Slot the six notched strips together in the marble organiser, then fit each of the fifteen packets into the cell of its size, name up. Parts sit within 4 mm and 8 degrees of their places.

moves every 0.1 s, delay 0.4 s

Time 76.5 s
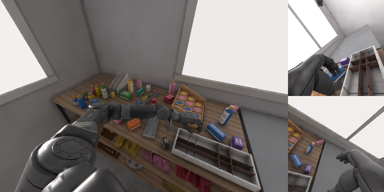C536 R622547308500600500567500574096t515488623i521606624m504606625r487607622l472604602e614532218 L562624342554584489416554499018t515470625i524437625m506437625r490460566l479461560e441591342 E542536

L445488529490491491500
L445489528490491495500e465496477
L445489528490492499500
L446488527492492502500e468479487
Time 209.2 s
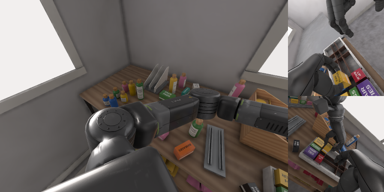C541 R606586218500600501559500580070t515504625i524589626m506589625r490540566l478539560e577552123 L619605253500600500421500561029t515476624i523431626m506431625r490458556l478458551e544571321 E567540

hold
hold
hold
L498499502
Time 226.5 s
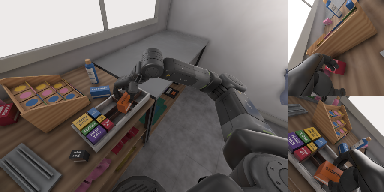C546 R478591333500600500407500536036t515521624i524572625m506572625r490543556l478542551e576565326 L343598298476597508471501404056t515489624i524418626m507418625r490460566l479461560e366573202 E476540

R529499536500510501500
R532520539500510500500
R529529536501509500500
R523531527501508500500
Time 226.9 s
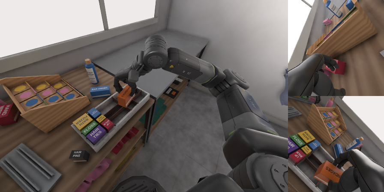C546 R481580336499600501410499543036t515521624i524572625m506572625r490543556l478542551e577560327 L343599298476597508471501404056t515489624i524418626m507418625r490460566l479461560e366573202 E476540

R517528519501507501500
R510522511501505501500t502511498m500494498
R505516505
R501508500500501500500
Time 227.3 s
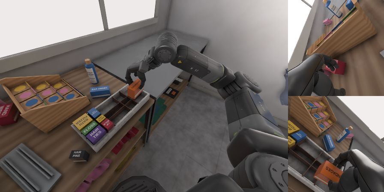C546 R491584350499600501416499554036t515521624i524572625m506572625r490543556l478542551e585561323 L343598298476597508471501404056t515489624i524418626m507418625r490460566l479461560e366573202 E476540

hold
R500499499
hold
hold
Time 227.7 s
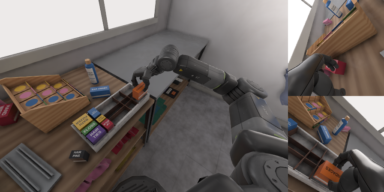C546 R495593355498600502420497560036t515520624i524572625m506571625r490543556l478542551e589565320 L343598298476597508471501404056t515489624i524418626m507418625r490460566l479461560e366573202 E476540

R501500499500499499500
R500502499499498498500t500511498
R500504499
R500505499
R501505500
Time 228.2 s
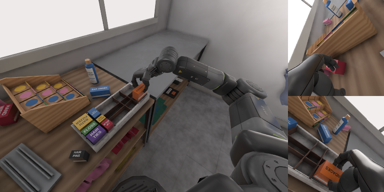C546 R495594355498600502420498560036t516520624i524572625m506571625r490543556l478542551e589565320 L343598298476597508471501404056t515489624i524418626m507418625r490460566l479461560e366573202 E476540

R501505500500500500500
R501505500
R501506499
R501505499
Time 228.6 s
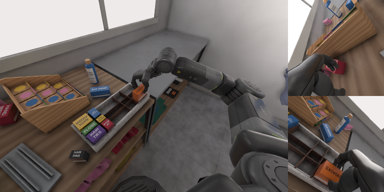C546 R495596355500600501419500559036t515520624i524572625m506571625r490543556l478542551e589565320 L343598298476597508471501404056t515489624i524418626m507418625r490460566l479461560e366573202 E476540

R501505499
R501505499
R501505499
R501505500
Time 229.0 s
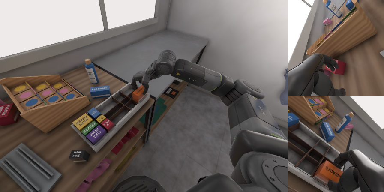C546 R495599355500600500419500558036t515520624i524572625m506571625r490543556l478542551e589566320 L343598298476597508471501404056t515489624i524418626m507418625r490460566l479461560e366573202 E476540

R501505500
R501506499
R500505499
R500505499
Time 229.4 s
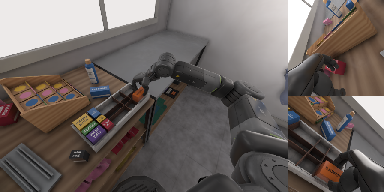C546 R495601355500600501419500558036t515520624i524572625m506571625r490543556l478542551e589567320 L343598298476597508471501404056t515489624i524418626m507418625r490460566l479461560e366573202 E476540

R501505500
R501504499
Rt499511498i499494499m500495499
R501500499
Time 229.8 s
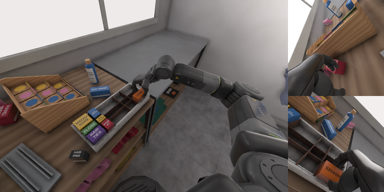C546 R495603355500600500419500558036t515520624i524572625m506571625r490543556l478542551e589568319 L343598298476597508471501404056t515489624i524418626m507418625r490460566l479461560e366573202 E476540

hold
hold
E507500
E526500
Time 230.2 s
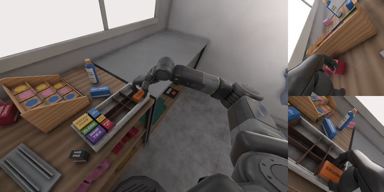C546 R495605355500600501419500559036t515520624i524572625m506572625r490543556l478542551e589569319 L343598298476597508471501404056t515489624i524418626m507418625r490460566l479461560e366573202 E476540

E556500
E590500
E621500
E644500
E657500
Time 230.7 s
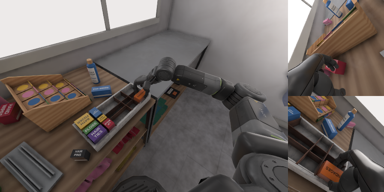C546 R499605355500600501421500561036t515521624i524572625m506572625r490543556l478542551e592569316 L345598303476597509468501405056t515489624i524418626m507418625r490460566l479461560e365573205 E477540

E660500
E651500
E631500
E602500
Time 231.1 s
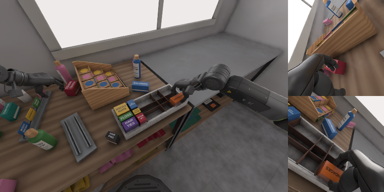C547 R550604343501600500453500588036t515521624i524572625m506572625r490543556l478542551e619568269 L388598358482597518432501427056t515489624i524418626m507418625r490460566l479461560e367572261 E502540

E566500
hold
hold
hold
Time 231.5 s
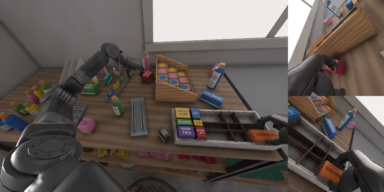C545 R606605288501600500514500599036t515521624i524572625m506572625r490543556l478542551e618568187 L485598397496597525402501482056t515489624i524418626m507418625r490460566l479461560e410573331 E539540

hold
hold
hold
R500499499t500510498i499495499 L495498508502500500500
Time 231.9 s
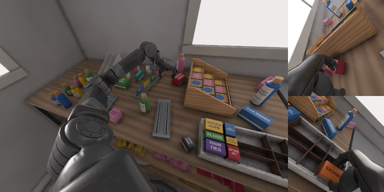C544 R616605261501600500536500593036t515521624i524572625m506572625r490543556l478542551e605569161 L523598394502597525400501504056t515489624i524418626m507418625r490460566l479461560e435573348 E552540

Rt500504499i500498499m500498499 L489498519504499500500
Rt500499500i500501500m500501500 L480496533506498500500
L475496542507498500500
Rt500499500i500502500m500502500 L472495548507498500500
R500497499t500498500i500502500m500502500 L472496548507499500500
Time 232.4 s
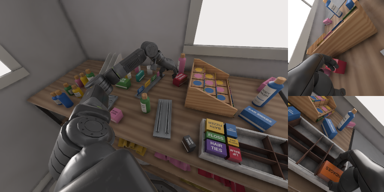C544 R616605261501600500537500593036t515520624i523572625m506572625r490543556l478542551e605569161 L523598396502596527400500505056t515489624i524418626m507418625r490460566l479461560e435573348 E552540

R500488499t500496500i500504500m500504500 L472497548507499500500
R500478499500501500500t500493500i500508500m500508500r500498504l500498504 L472497548508498500500
R502470496500505500500r500499504l500499503 L472499548508498500500
R504466493500509500500r500498507l501498506 L473501546508498500500
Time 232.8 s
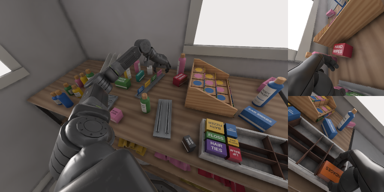C544 R617605261501600500537500593040t515518624i524574625m506574625r490543556l478542551e605569161 L513597413501594534400500502056t515489624i524418626m507418625r490460566l479461560e435572348 E552540

R510463486500515500500r500500504l501499504 L476504540507498500500
R514462481500518500500r500500503l500500503 L482507531506498501500
R517461478500520500500r500500502l500500502 L488509519505499501500
R517459477500520500500r500500502 L494509510
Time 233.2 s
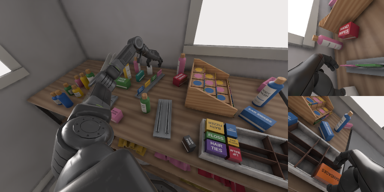C544 R617597260500600500540500592055t514512624i524581625m506581625r490542559l478540554e605566161 L503597432500590543400500500056t515489624i524418626m507418625r490460566l479461560e440571350 E552540

R518459477500520500500 L497505503502499500500
R518459476500520500500r500499501l501500501 L499501501
R519459476500520500500r500499501
R518459476500521500500
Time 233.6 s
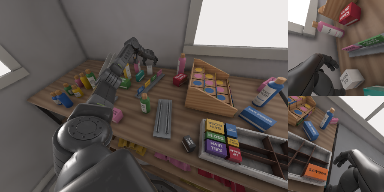C544 R622582254500600500560500580056t515511624i524582625m506582625r490541564l478539558e606561160 L496600444499587549400500498056t515489624i524418626m507418625r490460566l479461560e446569351 E552540

R518461476500520500500
R518463476500520500500
R516469478500517500500
R513477482500514500500
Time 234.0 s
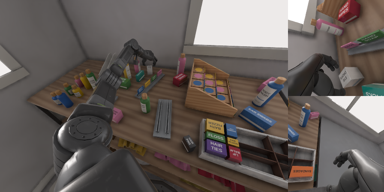C544 R629567245500600500579500561056t515511624i524582625m506582625r490540566l479539559e606554159 L495601445499587550400500498056t515489624i524418626m507418625r490460566l479461560e447570351 E552540

R509486487500510500500
R506492492500507500500
R503497496
hold
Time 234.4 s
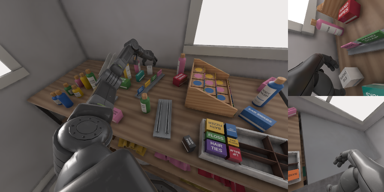C544 R636554237500600501592500539056t515511624i524582625m506582625r490540566l479539559e606548160 L495601445499587550400500498056t515489624i524418626m507418625r490460566l479461560e447570351 E552540

hold
hold
hold
L500505498
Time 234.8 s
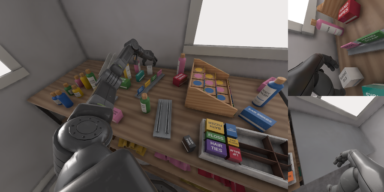C544 R638551235500600500595500532056t515511624i524582625m506582625r490540566l479539559e606546161 L495601445499587550400500498056t515489624i524418626m507418625r490460566l479461560e447570351 E552540

L500511498
L500515498
L500513499
L500510499
L500506499
hold
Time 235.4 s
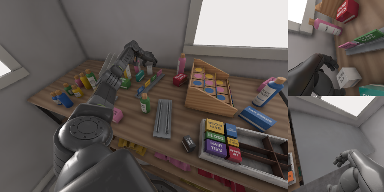C544 R638551235500600500595500532056t515511624i524582625m506582625r490540566l479539559e606546161 L495604444499587550400500498056t515489624i524418626m507418625r490460566l479461560e447571351 E552540

hold
hold
hold
hold
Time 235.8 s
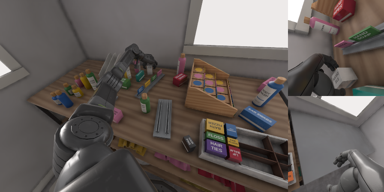C544 R638551235500600500595500532056t515511624i524582625m506582625r490540566l479539559e606546161 L496609445499587550400500498056t515489624i524418626m507418625r490460566l479461560e447572351 E552540

Lt500494500i500506500m500506500
Lt500489500i500511500m500511500
Lt500488500i500512500m500512500
Lt500499500i500501500m500501500
Lt500496499i500501499m500501499r500500499l500500499
Lt501491498i499503499m500503498r500500497l501500497
L500494499t501489498i499505499m500505498
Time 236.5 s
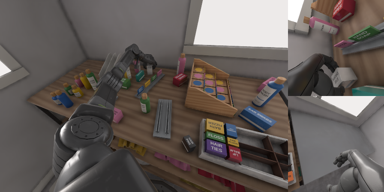C544 R638551235500600500595500532056t515511624i524582625m506582625r490540566l479539559e606546161 L496609445499587550400500498040t515481624i524426626m507426625r490460566l479461560e447573351 E552540

L500487499i499507499m499506499r500500497l501499497
L499476497501502501500r500500497
L499466494501505501500t500490498r500500497l500500498
L499457487502509504500m500505499r500500497l500500498
L500451478503511509500
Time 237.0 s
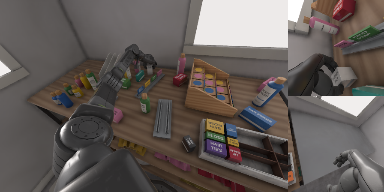C544 R638551235500600500595500532056t515511624i524582625m506582625r490540566l479539559e606546161 L496608445499587550400500498037t515479624i523427625m507427625r490460564l479461557e447572351 E552540

L500451468504511514500r500499497l500499498
L503457459504510517500e479484498
L505465454504508518500e481488497
L507471451504508519500r500499498l500499498e487490498
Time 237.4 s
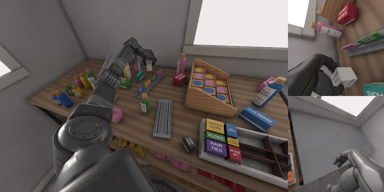C544 R638551235500600500595500532056t515511624i524582625m506582625r490540566l479539559e606546161 L495597443500586551400498503036t515479624i523428625m506428625r490460560l479460554e446569351 E552540

L509477450503507520500e496492500
L511482449502507520500e504494502
L514484447501506520500r499498499e510496503
L517486444500506520500
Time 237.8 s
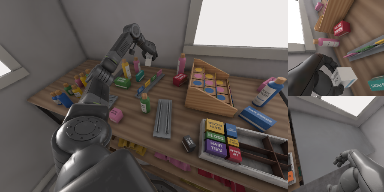C544 R638551235500600500595500532056t515511624i524582625m506582625r490540566l479539559e607546161 L496581429490582557404477516036t515479624i523428625m506428625r490459558l479459553e438563351 E552540

L519488442499506519500
L520491442498507518500e524491506
L521493442496508516500e521484505
L522494441495508513500e522479505
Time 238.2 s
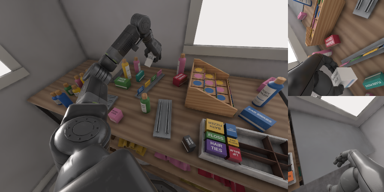C544 R638552235500600500595500532056t515511624i524582625m506582625r490540566l479539559e607547161 L499574411475575561415453523036t515479624i523428625m506428625r490458556l478458551e438561351 E552540

Re499497499 L523494442493508510500e522478504
L525496442492509508500e522478503
L526497443490510505500e521475501
L526499444489510502500e519475500
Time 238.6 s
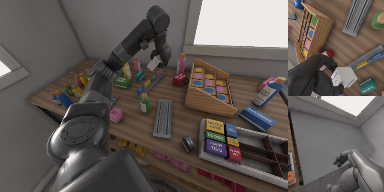C544 R638552235500600500595500532056t515511624i524582625m506582625r490540566l479539559e606546161 L506570389463568563431434531036t515479624i523428625m506428625r490457556l478458551e445558353 E552540

R499499499 L526499445487511499500e517475499
L527500445487512496500e515480499
L528500447486513494500e515487499
L528501449486514492500e517494499
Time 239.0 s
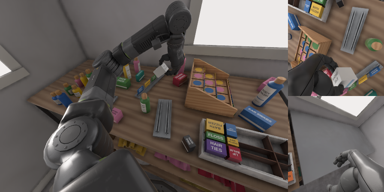C544 R638552235500600500595500532056t515511624i524582625m506582625r490540566l479539559e606546161 L515569368463570561443431544036t515479624i523428625m506428625r490457556l478458551e453549354 E552540

L528501451486514490500
L527502454487514489500
L528502456487514489500
L527504458488515489500
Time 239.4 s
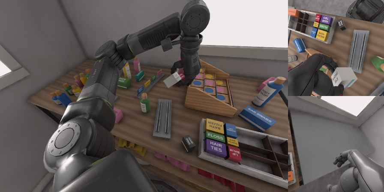C544 R638552235500600500595500532056t515511624i524582625m506582625r490540566l479539559e606546161 L525569347474579555450440563036t515479624i523428625m506428625r490457556l478458551e459541354 E552540

L527504459488515488500
L526504461489515488500
L527504462489515488500
L528505462490515488500
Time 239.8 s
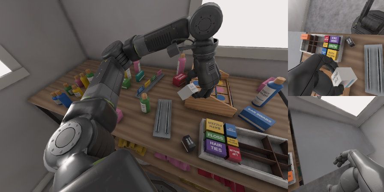C544 R638552235500600500595500532056t515511624i524582625m506582625r490540566l479539559e606546161 L537571329493590544457458580036t515479624i523428625m506428625r490457556l478458551e465543354 E552540

L529506462491515488500t499490498i500505499
L530507462491516488500
L532507462492516488500
L535508462493517489500
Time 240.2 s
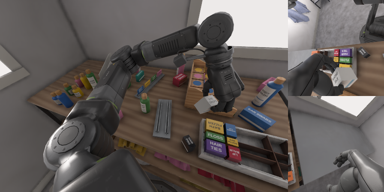C544 R638552235500600500595500532056t515511624i524582625m506582625r490540566l479539559e606546161 L548573313515594529469476592036t515479624i523428625m506428625r490457556l478458551e472548353 E552540

L538509462494517490500
L540510461494518491500e541516481
L541511462495517492500e543513477
L543512463497517493500e545511472
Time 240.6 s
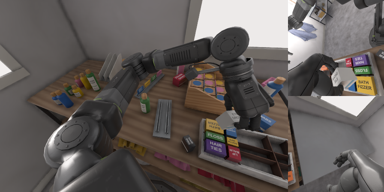C544 R638552235500600500595500532056t515511624i524582625m506582625r490540566l479539559e606546161 L561576298534593513487491599036t514479624i524428625m506428625r490457556l478458551e482555351 E552540

L545514466498517495500t502490499e547511467
L546517469498517497500e547504463
L540521475499515498500e540502465
L529523485500512498500
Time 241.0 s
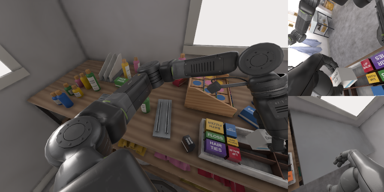C544 R638552235500600500595500532056t515511624i524582625m506582625r490540566l479539559e606546161 L577579283545589497509499600036t513479624i524428625m506428625r490457556l478458551e498561344 E552540

L515523493500508499500
L505520498
L499512500
L498505501
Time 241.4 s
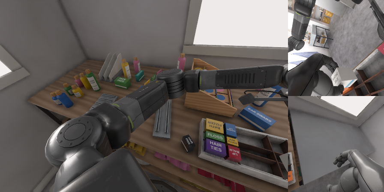C544 R638552235500600501595500532056t515511624i524582625m506582625r490540566l479539559e606546161 L594586270547587484531501595036t514479624i524428625m506428625r490457556l478458551e515563331 E552540

hold
L499499500
hold
hold
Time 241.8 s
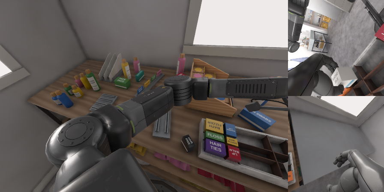C544 R638552235500600500595500532056t515511624i524582625m506582625r490540566l479539559e606546161 L598594268546587481538500593036t515479624i524428625m506428625r490457556l478458551e519567326 E552540

hold
L498499501
L497499502
hold
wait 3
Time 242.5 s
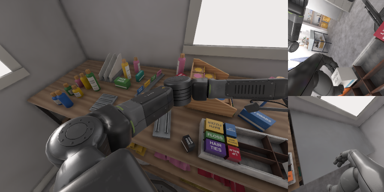C544 R638552235500600501595500532056t515511624i524582625m506582625r490540566l479539559e606546161 L598595268546587481537500593036t515479624i524428625m506428625r490457556l478458551e519567326 E552540

L499501500500501499500
L499503499500501498500
L499505499500501498500
L499505500
L499505501
L499505501
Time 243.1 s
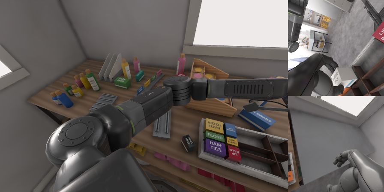C544 R638552235500600501595500532056t515511624i524582625m506582625r490540566l479539559e606546161 L598595269547586481538500593036t515479624i524428625m506428625r490457556l478458551e518567327 E552540

L498505500
L498505500
L498505500
L499505500
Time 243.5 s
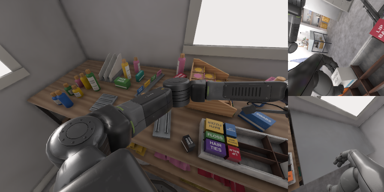C544 R638552235500600501595500532056t515511624i524582625m506582625r490540566l479539559e606546161 L598597268548586480539500592036t515479624i524428625m506428625r490457556l478458551e518569326 E552540

L499505500
L499505500
L498505500
L498505500
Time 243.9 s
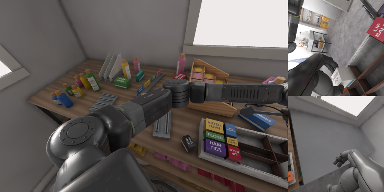C544 R638552235500600501595500532056t515511624i524582625m506582625r490540566l479539559e606546161 L598600268548586481539499592036t515479624i524428625m506428625r490457556l478458551e518570326 E552540

L498505500
L499505500
L499505500
L499504500
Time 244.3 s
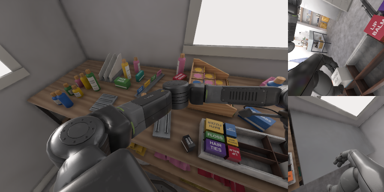C544 R638552235500600501595500532056t515511624i524582625m506582625r490540566l479539559e606546161 L598602268548586481539499592036t515479624i524428625m506428625r490457556l478458551e517572326 E552540

L499502500
hold
hold
Lt500495499i500503500m500503499
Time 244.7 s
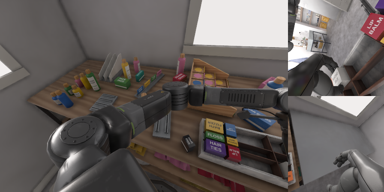C544 R638552235500600501595500532056t515511624i524582625m506582625r490540566l479539559e606546161 L598604268548586481539499592036t515479624i524428625m506428625r490457556l478458551e517573326 E552540

Lt499500500i500501500m500501500
L499498500t500501500i500499500m500499500
Lt500501500i500498500m500498500
Lt500501500i500497500m500497500
L498497500t500502500i500497500m500497500
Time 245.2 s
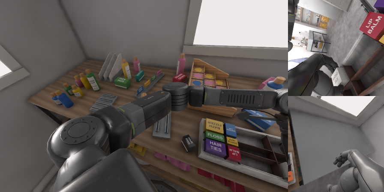C544 R638552235500600501595500532056t515511624i524582625m506582625r490540566l479539559e606546161 L598605268548586480539499592037t514480624i524428625m506428625r490457556l478458551e517573326 E552540

L498488500t501508500i500492500m500492500r500501504l500501503e502491501
L497478502500499500500t501510500i500490500m500489500e501486504
L489472510500496501500i500492500r500502507l501502506
L478475519500491502500m500496500
L465482529501487502500r500499503l500500503
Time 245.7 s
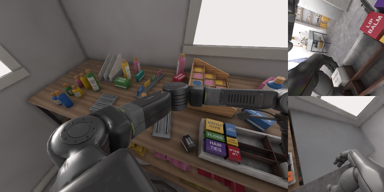C544 R638552235500600501595500532056t515511624i524582625m506582625r490540566l479539559e606546161 L598605268548586481539499592043t514482624i524425625m506425625r490457556l478458551e517573326 E552540

L455488534501485502500i500499500r500500502l500500502e454496538
L449493535501485503500r500500502e446497538
L447495534500485503500e443497534
L447497532500486503500r500501501l501500501e442498528
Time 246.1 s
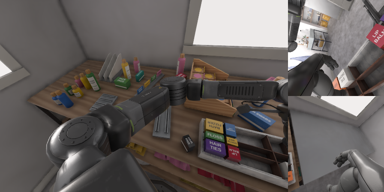C544 R638552235500600501595500532056t515511624i524582625m506582625r490540566l479539559e605546161 L595597272548586483534500594062t515492624i524415625m506414625r490459563l479461557e514569331 E552540

L447498532500486503500r500501501e440497523
L446498531500486504500e437496519
L445499530500486504500e434495515
L445499529500486503500e433493510
